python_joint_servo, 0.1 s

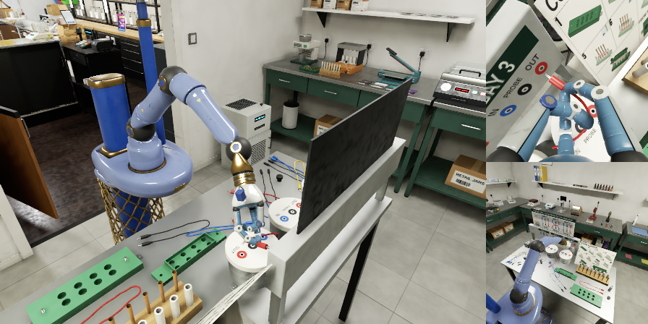R joints -3 40 -6 80 -43 27 -150, 753 -109 210, 60 -38 -70, -79 -18 -58, 12, tips 0 28 100, 7 0 142, -7 0 142. Torso joints 580. Base. Camera 1102 -564 794, -57 64 -51, 75 67 2
arm.servo_j([-0.048, 0.695, -0.111, 1.397, -0.758, 0.464, -2.621])
arm.gripper.move(0.012)
arm.move_thumb(0.000, 0.028, 0.100)
arm.move_index(0.007, 0.000, 0.142)
arm.move_middle(-0.007, 0.000, 0.142)
torso.move(0.580)
base.move(0.000, 0.000, 0.000)

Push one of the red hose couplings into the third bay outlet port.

arm.servo_j([-0.047, 0.703, -0.111, 1.388, -0.757, 0.463, -2.618])
arm.gripper.move(0.014)
arm.move_thumb(0.000, 0.027, 0.100)
arm.move_index(-0.009, -0.001, 0.132)
arm.move_middle(0.008, -0.002, 0.133)
